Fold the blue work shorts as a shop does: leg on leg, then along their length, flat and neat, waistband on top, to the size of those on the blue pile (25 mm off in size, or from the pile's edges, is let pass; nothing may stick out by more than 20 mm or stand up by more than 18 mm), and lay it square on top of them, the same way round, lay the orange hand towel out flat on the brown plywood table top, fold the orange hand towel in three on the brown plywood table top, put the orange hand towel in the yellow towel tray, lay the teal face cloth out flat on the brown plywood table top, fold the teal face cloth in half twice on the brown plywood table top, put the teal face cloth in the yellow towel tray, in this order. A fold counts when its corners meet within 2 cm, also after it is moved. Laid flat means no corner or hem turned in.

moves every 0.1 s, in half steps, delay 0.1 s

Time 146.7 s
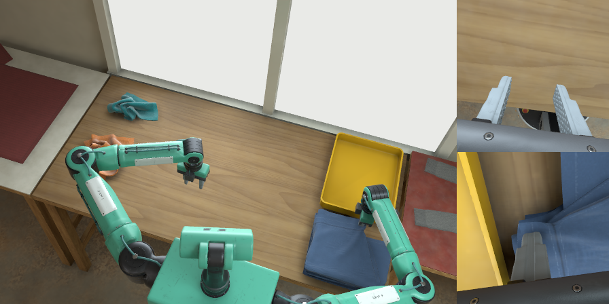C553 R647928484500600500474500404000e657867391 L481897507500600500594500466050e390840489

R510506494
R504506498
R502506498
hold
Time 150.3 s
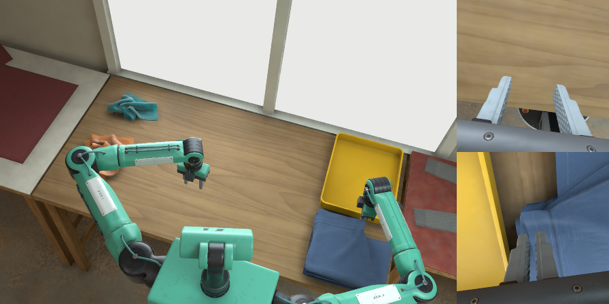C553 R643915486500600500476500403008e657863393 L481897507500600500594500466050e390840489

R462474515
R460476515
R456478517500498500500
R452478517500498500504
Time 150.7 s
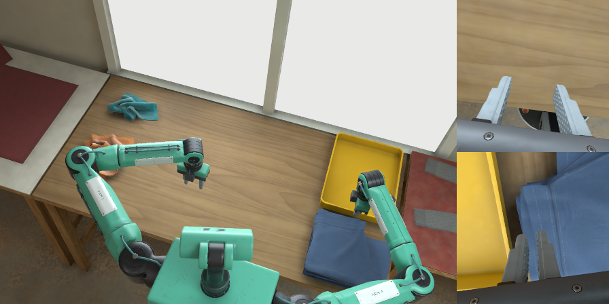C553 R635910489501600500477500403011e656862399 L481897507500600500594500466050e390840489

R449478519500498500500
R447480522
R441482524500498500500
R439484526500498500504
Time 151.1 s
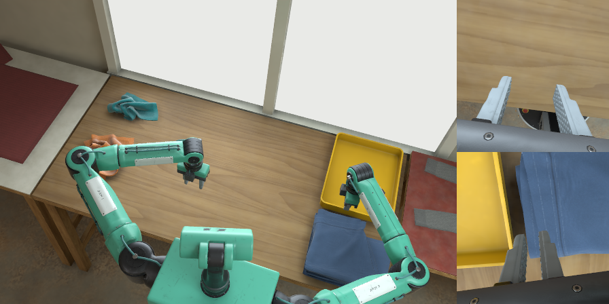C553 R624906494501600499478500402015e652862406 L481897507500600500594500466050e390840489

R435484526
R431484528500498500500
R427486528
R425488530500498502504
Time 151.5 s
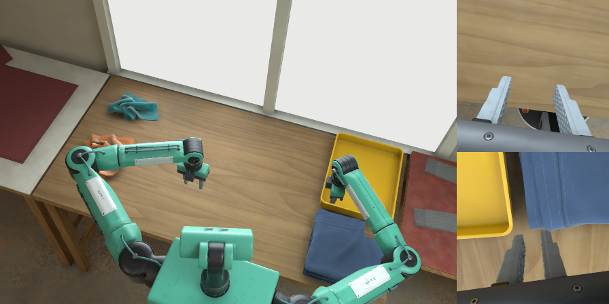C553 R610903500501600499480499402019e647861417 L481897507500600500594500466050e390840489

R421488532502498502500
R417488534502498500500
R415490534500498500500
R411490537500498500504
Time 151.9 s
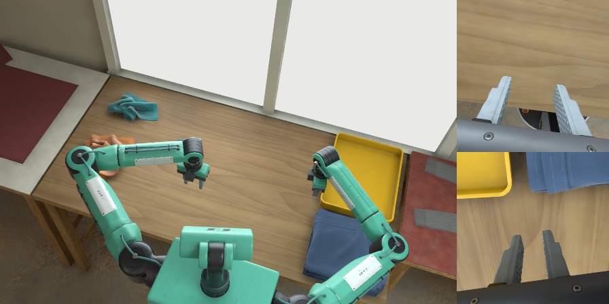C553 R593901507500600500481500402023e638861429 L481897507500600500594500466050e390840489

R409492539500498500500
R403492539
R401494541502498500500
R401496541502498500500
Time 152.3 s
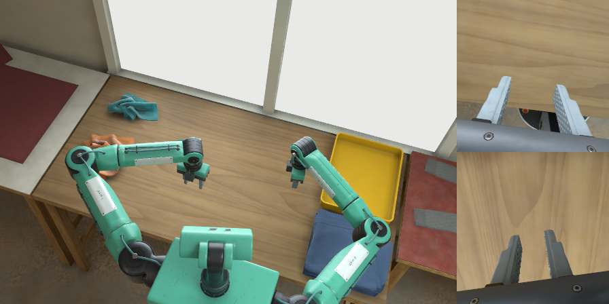C553 R573900515500600499482499402027e624860442 L481897507500600500594500466050e390840489

R415496534
R431496528500498500503
R454498517
R472498509
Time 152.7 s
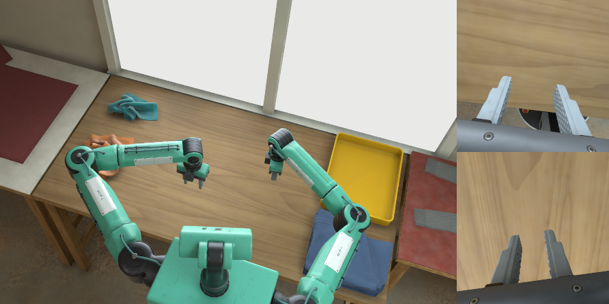C553 R555899522501600499484499401030e612859450 L481897507500600500594500466050e390840489

R490498502
R498498500
hold
hold
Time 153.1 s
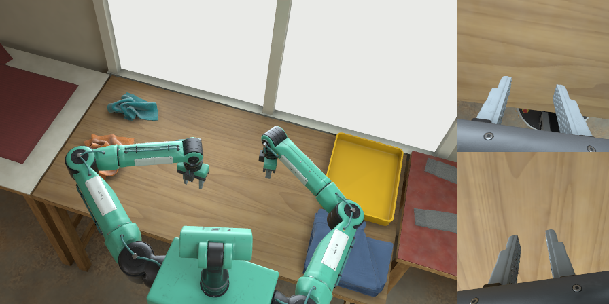C553 R553899523501600499484499401030e610859451 L481897507500600500594500466050e390840489

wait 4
R504498496
hold
hold
hold
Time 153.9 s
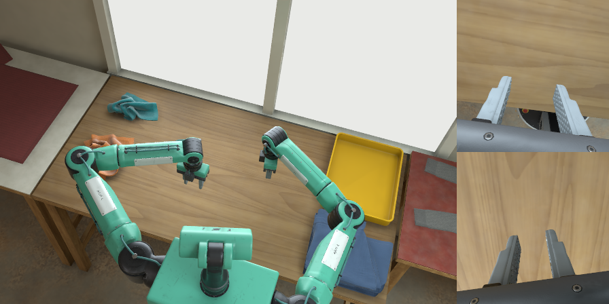C553 R553899523501600499484499401030e611859451 L481897507500600500594500466050e390840489

hold
B500504500
R502498496 B500510500
B501517500
B502524500
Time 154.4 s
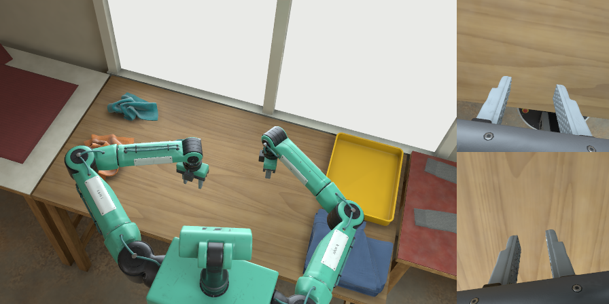C553 R551899524500600499484500401030e608859452 L479897508500600500594500466050e387840490

B502531500
B502538500
B502544500
B502550500
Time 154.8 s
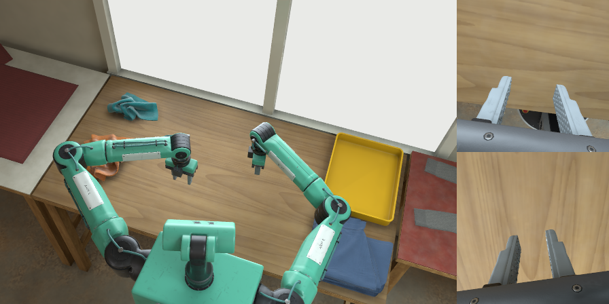C553 R538899530500600499484499401030e593859458 L466897514500600500594500466050e372840496

B502555500
B503559500
B503563500
B504567500
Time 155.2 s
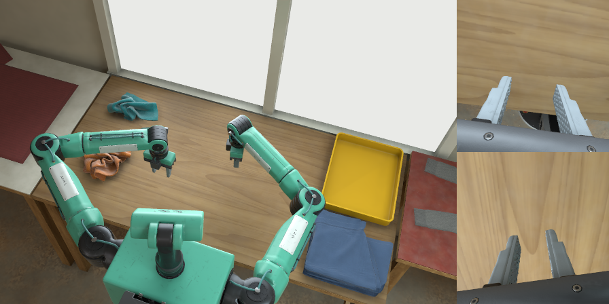C553 R516899538500600499484500401030e570859468 L444897523500600500594500466050e349840506

B504570500
B504572501
B503573501
B503574500
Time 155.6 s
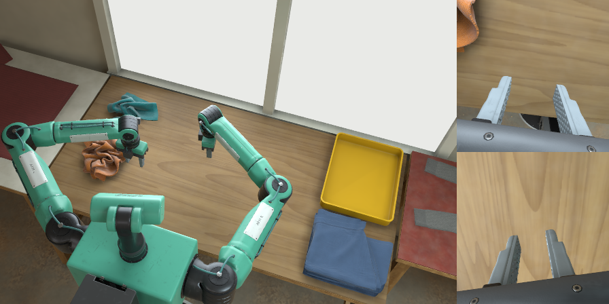C553 R488899550500600499484499401030e542859480 L415897534500600500594500466050e321840517

B503574500
B504574500
B504571500
B504569500
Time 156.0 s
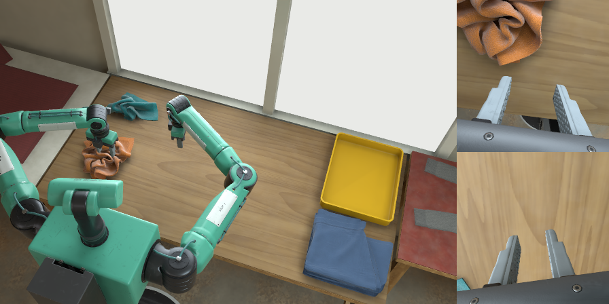C553 R458899562501600499484499401030e513859491 L386897546500600500594500466050e292840529

B503567500
B503563500
B503558500
B503554501
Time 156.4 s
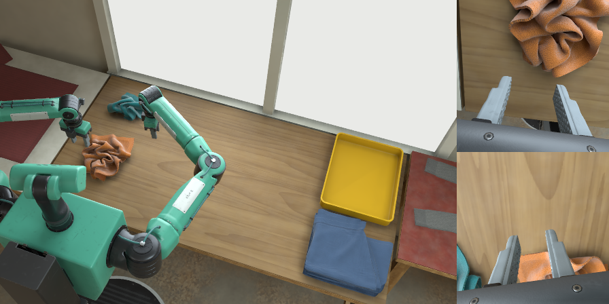C553 R432899573501600499484499401030e488859502 L360897557500600500594500466050e267840539

B502549500
B502544500
B502537500
B502530501
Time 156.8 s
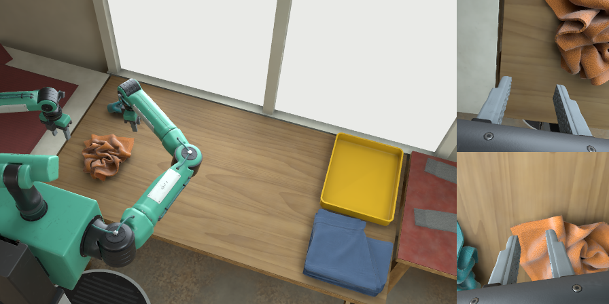C553 R414899580501600499484499401030e470859509 L341897564500600500594500466050e249840547

B501523500
B500516500
B500509500
hold
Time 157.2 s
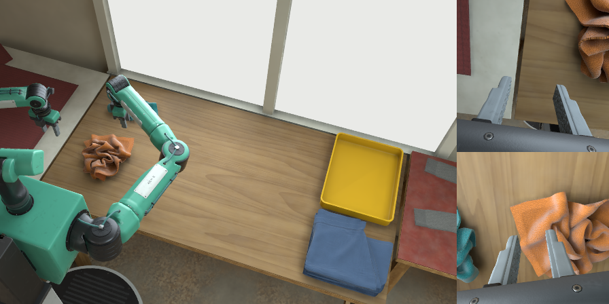C553 R405899584501600499484499401030e463859512 L333897568500600500594500466050e242840549

hold
hold
hold
hold
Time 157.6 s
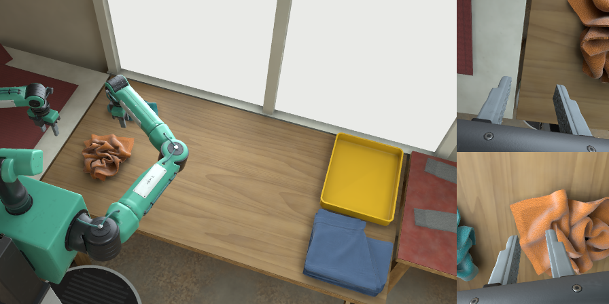C553 R405899584500600499484499401030e463859512 L333897568500600500594500466050e242840549

R500498498 L504498500500502500500
R502500500 L512500506500506500500
R502504502 L522502513500512500500
R500508504500498500503 L529506519500518500497
